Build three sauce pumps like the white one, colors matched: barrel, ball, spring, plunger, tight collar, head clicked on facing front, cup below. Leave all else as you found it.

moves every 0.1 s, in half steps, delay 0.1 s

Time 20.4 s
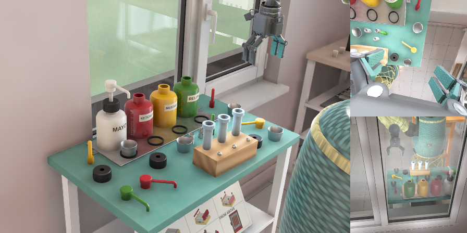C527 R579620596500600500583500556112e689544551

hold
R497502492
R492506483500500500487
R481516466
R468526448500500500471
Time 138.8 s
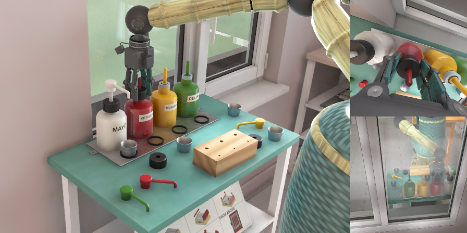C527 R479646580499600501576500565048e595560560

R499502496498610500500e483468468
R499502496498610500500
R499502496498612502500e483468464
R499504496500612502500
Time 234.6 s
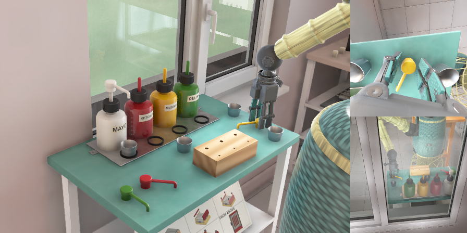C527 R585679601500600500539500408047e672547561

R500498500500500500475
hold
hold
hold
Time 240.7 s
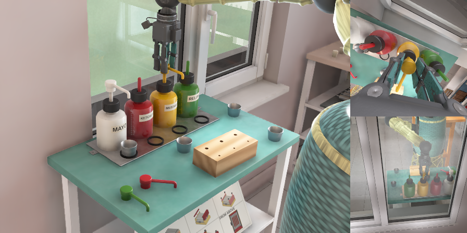C527 R499631601499600501561499579030e615560568

R500508502
R500504502
R500502500500500498516
R500500500
R500500500500500500500
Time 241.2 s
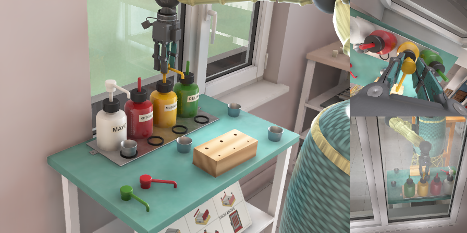C527 R499631601500600501561500579033e615560568

R500498500
R500496500
R498486498
R499474496e502494498
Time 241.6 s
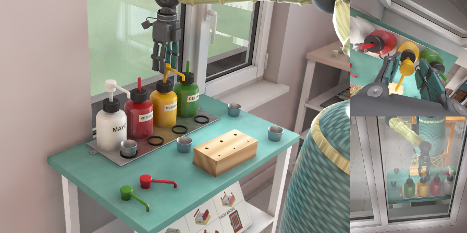C527 R499631601500600501561500579046e615560568

R498464488500498500500e503490495
R499462476500494500500e505484491
R495464448500488500500e506476485
R491468420500484500500e506472483
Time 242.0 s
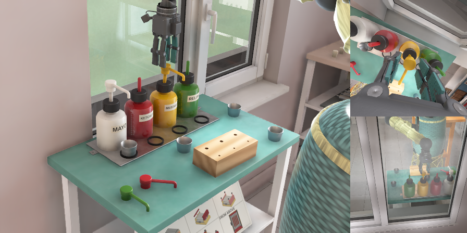C527 R499624598500600500560500580046e615557566

R490488400500480500500e504476485
R490512396500478500503e503484490
R490532398500478498500e497492492
R490544400500480498500e491498495
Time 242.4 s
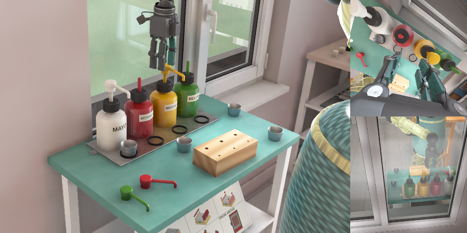C527 R497622579499600501548499588047e617552563

R490554402498480500500e486504498
R491560406498480500500e482506499
R491562410498480500500e478508499
R491562410498482500500e472510500
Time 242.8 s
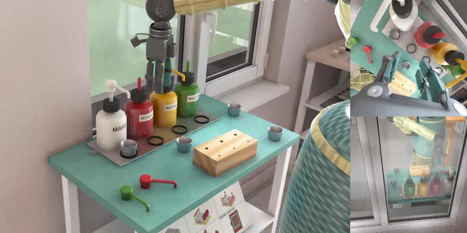C527 R495632558500600501534499594049e614552562

R492562412500482500503e467512498
R492564412500482500500
R491566410498480500500
R491564410498480500500e454516492
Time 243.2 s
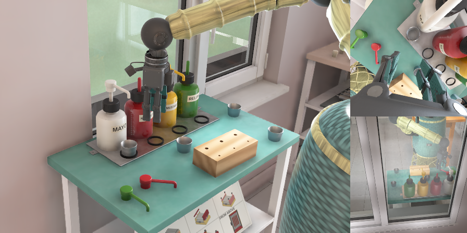C527 R493646539500600502521499598052e607554561

R492562412500482500500e452518491
R492560412500482500500e448518487
R492558416498482500500
R493552424498484500500
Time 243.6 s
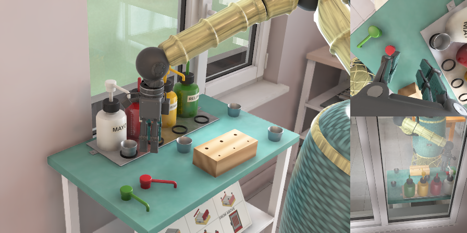C527 R492660520500600501507499600052e596557559

R494538444498488500500
R495522464500492500500
R498510484
hold
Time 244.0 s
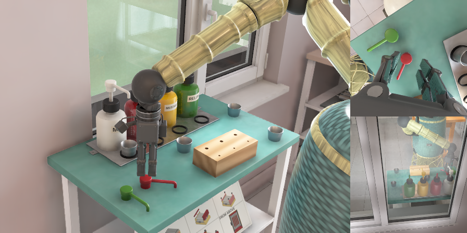C527 R490668508500600501497499600052e588559555

hold
hold
R497510496498500500494e497512506
R495520495e491518507
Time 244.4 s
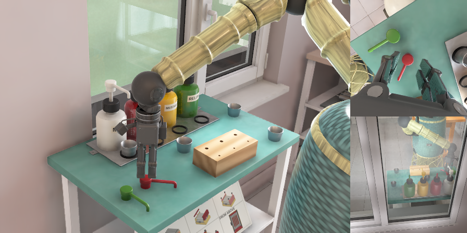C527 R490669507500600501497499600052e588559555

R497534496e484520504
R498542498e484520502
R500536498
R500522500
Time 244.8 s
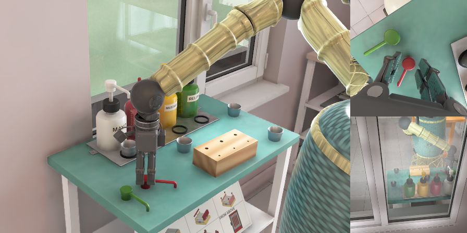C527 R490675506500600500497500600046e585563556

hold
hold
R500500500500500500476
hold
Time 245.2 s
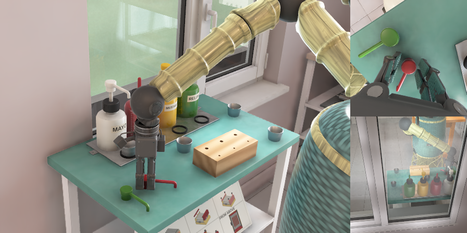C527 R490678506500600500497500600046e584564556

hold
hold
R500498500
R500488500
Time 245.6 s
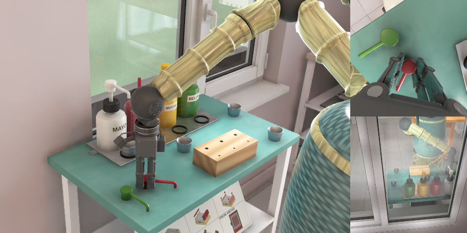C527 R490678506500600500497500600030e584564556

R500472502
R502450514500504500500e523482503
R502434532500508500500e538478509
R501426552500514500500e546474510
